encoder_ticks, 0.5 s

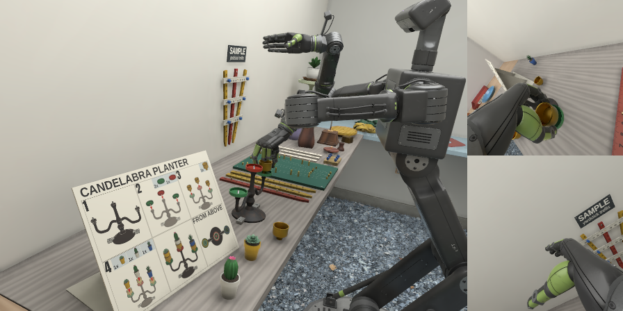R joints 67 34 -26 130 32 -89 115, 505 -123 570, 62 75 -23, 78 -61 13, 96, tips 15 -12 123, 21 106 124, 4 106 125, -13 107 122, -28 104 102. L joints 81 16 -99 103 50 -105 126, 466 56 151, 0 2 -100, -77 -64 -1, 45, tips 15 -14 125, 23 -74 126, 6 -73 126, -10 -40 66, -21 -39 59. Torso joints 447. Base. Camera 296 1258 545, 22 -93 -29, -96 -26 9
2816,2439,1751,3526,2407,1036,3357,96,15,-12,123,21,106,124,4,106,125,-13,107,122,-28,104,102,2973,2226,926,3215,2618,851,3486,45,15,-14,125,23,-74,126,6,-73,126,-10,-40,66,-21,-39,59,447,0,0,2048

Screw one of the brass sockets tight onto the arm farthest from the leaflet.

2818,2438,1751,3525,2408,1034,3357,96,15,-12,123,21,106,124,4,106,125,-13,107,122,-28,104,102,2996,2259,903,3256,2602,922,3409,24,19,-55,112,22,-53,120,5,-52,117,-10,-40,63,-20,-39,56,446,0,0,2048
